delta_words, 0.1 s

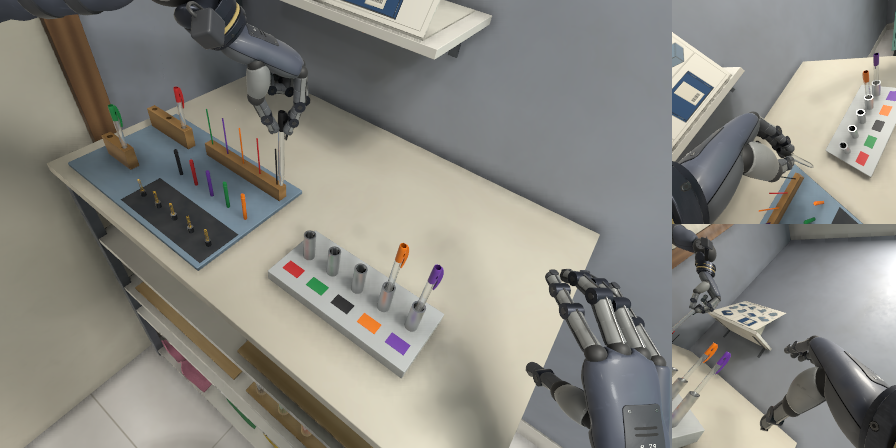R 258 372 215, -6 43 90, -3 -90 42, 96, tips 15 -12 123, 21 106 124, 4 106 125, -13 107 122, -28 104 102. L -53 320 493, 3 100 0, -92 3 -38, 3, tips 15 -37 124, 24 -55 126, 6 -55 125, -10 -41 61, -21 -40 55. Base. Camera 553, 6 72 69, 100 -8 0

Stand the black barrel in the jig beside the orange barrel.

Rt500500500i500500500r500500500 L right 40 down 8 near 40 cw 5 close 3t500497499i500502499m500501500r500500500l500500500 B500500500
